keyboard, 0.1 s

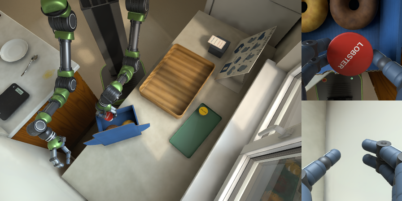R -502 1109 83, 41 24 -88, -40 -82 -41, 30, tips 0 -24 146, 12 22 147, -12 22 146. L -307 1204 372, 4 97 -24, -99 0 -15, 49, tips 0 32 145, 12 -35 146, -12 -33 146. Base. Camera 2120, -3 93 37, 100 3 0

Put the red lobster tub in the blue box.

R> x1 L> f17 x15
